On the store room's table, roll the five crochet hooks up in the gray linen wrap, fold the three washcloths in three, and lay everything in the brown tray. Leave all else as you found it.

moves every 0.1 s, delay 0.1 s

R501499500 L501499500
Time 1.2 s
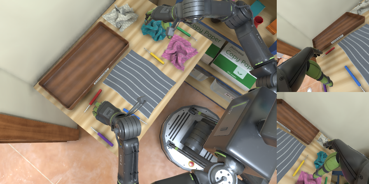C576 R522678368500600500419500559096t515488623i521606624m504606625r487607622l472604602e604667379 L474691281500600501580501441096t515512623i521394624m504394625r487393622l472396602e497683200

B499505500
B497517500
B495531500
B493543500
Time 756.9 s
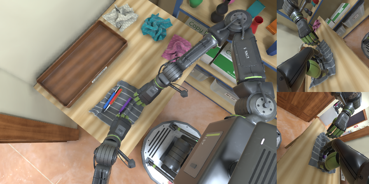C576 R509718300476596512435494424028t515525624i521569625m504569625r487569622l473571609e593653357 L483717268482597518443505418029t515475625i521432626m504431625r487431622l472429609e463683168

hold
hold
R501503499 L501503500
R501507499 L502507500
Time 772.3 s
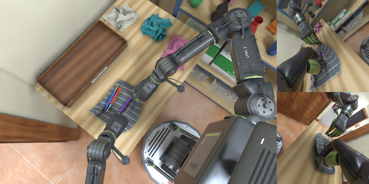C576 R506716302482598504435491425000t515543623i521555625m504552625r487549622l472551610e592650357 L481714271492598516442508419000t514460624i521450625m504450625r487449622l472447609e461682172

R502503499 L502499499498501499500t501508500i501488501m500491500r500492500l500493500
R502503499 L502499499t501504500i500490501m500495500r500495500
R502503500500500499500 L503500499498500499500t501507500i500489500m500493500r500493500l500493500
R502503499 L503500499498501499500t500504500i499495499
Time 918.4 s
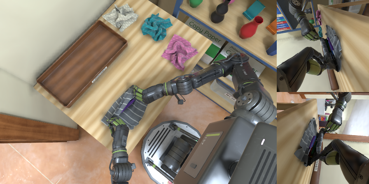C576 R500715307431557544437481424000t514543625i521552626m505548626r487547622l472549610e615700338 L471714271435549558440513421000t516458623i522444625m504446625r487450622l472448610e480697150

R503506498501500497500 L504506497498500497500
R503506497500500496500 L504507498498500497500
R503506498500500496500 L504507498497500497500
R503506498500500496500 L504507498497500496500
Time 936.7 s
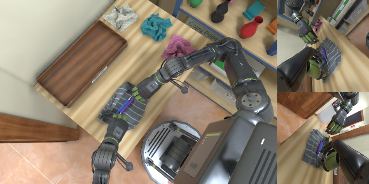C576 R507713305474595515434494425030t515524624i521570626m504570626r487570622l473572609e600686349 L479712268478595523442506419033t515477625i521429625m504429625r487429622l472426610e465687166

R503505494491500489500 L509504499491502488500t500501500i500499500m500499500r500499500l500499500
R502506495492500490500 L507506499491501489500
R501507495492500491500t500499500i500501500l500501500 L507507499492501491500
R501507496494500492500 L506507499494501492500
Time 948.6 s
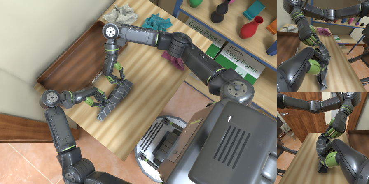C576 R482704319556569454431509429000t515542622i520555625m504554624r487551622l473553610e543680350 L462704292560569460450493414000t516455622i521442625m504445624r487449622l472447610e449680223

R493504504499502495500 L494504504495498497500
R494504504499501495500 L495504504496499498500
R496504503499501496500 L496504503497499498500
R497504502500501497500 L497503502497499498500
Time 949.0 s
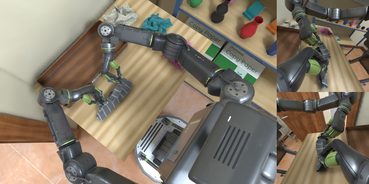C576 R479706321560564452430512430000t515542622i520555625m504554624r487551622l473553610e539679348 L459706294564565458452490413000t516455622i521442625m504445624r487449622l472447610e450679227

R498502502500501498500 L497502501
R499500500 L499500501499500500500
hold
R501499499 L501499499
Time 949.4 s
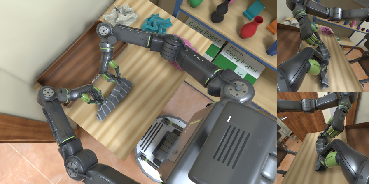C576 R478707321561562451429514430000t515542622i520555625m504554624r487551622l473553610e537678346 L458707295565562456452489413000t516455622i521442625m504445624r487449622l472447610e451678231

hold
hold
hold
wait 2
R501499500
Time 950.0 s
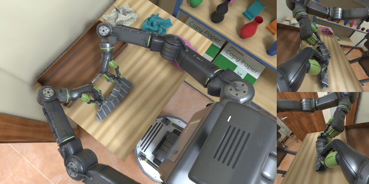C576 R478707321561562451429514430000t515542622i520555625m504554624r487551622l473553610e537678346 L458707295565562456452488413000t516455622i521442625m504445624r487449622l472447610e451678231

R502500500 L500499498
R502500500 L500500497
R502500501 L500500497
R502500501 L500500497
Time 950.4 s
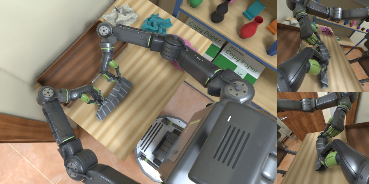C576 R478708322561562451429514430000t515542622i520555625m504554624r487551622l473553610e537678346 L458707294565562456452488413000t516455622i521442625m504445624r487449622l472447610e451678230

R502500501 L499500498
R503500500500500499500 L500500498
R502499500 L501499498
R502499500 L501499498
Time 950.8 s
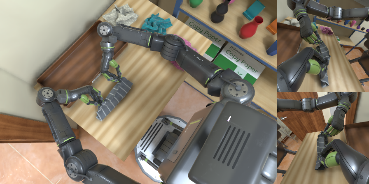C576 R479708323561562451429514431000t515542622i520555625m504554624r487551622l473553610e537678346 L457708294565562456452489413000t516455622i521442625m504445624r487449622l472447610e451678230

hold
R501499499
hold
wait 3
R501498498
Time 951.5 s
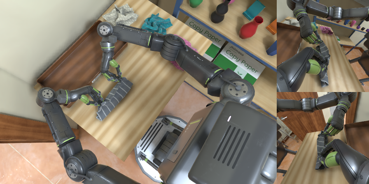C576 R479708323561562451430514431000t515542622i520555625m504554624r487551622l473553610e537678346 L457708294565562456452488413000t516455622i521442625m504445624r487449622l472447610e451678230

hold
hold
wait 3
Lt501494498m500502500
Li499507498
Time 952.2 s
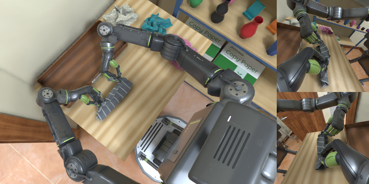C576 R479708323561562451430514431000t515542622i520555625m504554624r487551622l473553610e537678346 L457708294565562456452488413000t516455622i521442625m504445624r487449622l472447610e451678230

R501500499t501506498i500494498m500499500l500501500 Lt501496498r500499500l500499500
Rt500501500i500498499m500501500r500503500l500504500 L501500499t500501500i500504499m500499500r500497500l500497500
R501500499t500493502i500504500m500506501r500509500l498509500 Lt500509502i500498500m500495501r500492500l500493500
Rt500491502i500506500m500507501l500508500 L501500500t500511502i500496500m500494501r500492499l500493500
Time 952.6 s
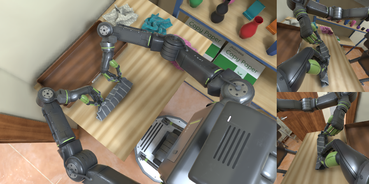C576 R479708323561562451430514431000t515542622i521555625m504554624r487551622l473554609e537678346 L457708294565562456452488413000t515456622i521443625m504445625r487448622l472446610e451678230

Rt500491502i500506501r500507500l500506500 Lt500511502r500493500l500494500
R501499499t500495501l501503500 L501499499t500505501l500496500
Rt500499500l500502500
hold
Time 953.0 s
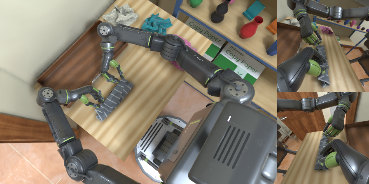C576 R479708323561562451430514431014t515533624i521561626m504561625r487561622l473563610e537678346 L457708294565562456452488413013t515468625i521439625m504439626r487439622l472437610e451678230

Rt500497500i500502500m500503500r500503500l500503500 Lt500502500i500497500m500497500r500497500l500497500
R501500499 L501500499
hold
Rt500499500
Rt500498500i500503500m500502500r500503500l500503500 Lt500503500i500498500m500497500r500498500l500497500
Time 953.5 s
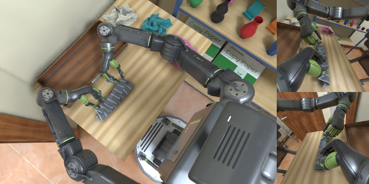C576 R479709323561562451430514431018t515530624i521563626m504564625r487564622l473566610e537679346 L457708294565562456452488413018t515469625i521436625m504437626r487436622l472434610e451678230

R500499499
L501499500
R501499499
Rt500498500i500501500m500502500r500502500l500502500 L501499499t500502500i500498500m500499500r500498500l500498500
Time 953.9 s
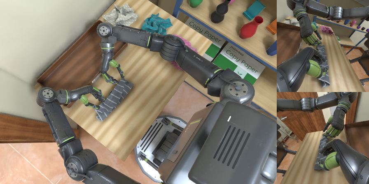C576 R478709322561562451430514430022t515528624i521566626m504566625r487566622l473568610e537678346 L457709294565562456452488413023t515472625i521435625m504434626r487434622l472432610e451678231

Ri500501500
R501499499
L501500499
R500498501501500501500t500499500i500501500 L499498499501499501500m501499500
R499494503504501503500 L497494500502499504500
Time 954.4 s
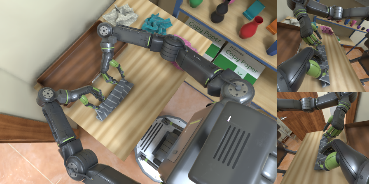C576 R478709323561562451430514431025t515527624i521567626m504568625r487568622l473570610e537678346 L457709294565562456452488413026t515474625i521433625m504433626r487432622l472430610e451678230

R498490506506502506500t500499500m500501500l500501500 L494490500503498507500t500501500i500499500m500499500r500499500
R497487508508503507500 L492488501503497509500
R498486508511504507500t500499500i500501500r500501500 L492487499504497512500t500501500m500499500l500499500
R501486506512505508500 L494487497504496513500
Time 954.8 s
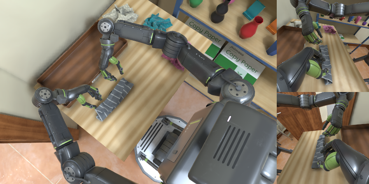C576 R477705326553573457425516435027t515526624i521568626m504568625r487568622l473571609e541676350 L453705295557573462457487410028t515474625i521432625m504432626r487431622l472430610e448676226

R505487505513507509500t500499500e523493517 L496487494504494514500t500501500i500499500r500499500e489493475
R507487505513508509500 L497487493505493514500
R507488505512509508500 L498488492505493514500
R506489504511509507500 L498490492504492513500
